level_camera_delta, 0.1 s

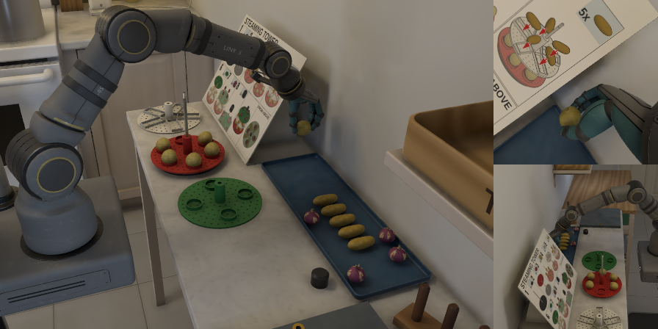R 140 524 1023, 0 100 0, 85 0 53, 33, tips 13 15 105, 18 61 105, 3 60 106. Base. Camera 639, 0 53 85, 100 -1 0

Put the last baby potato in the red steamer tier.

R465442500500500500485t500507499i500496499m500498500 B500500500
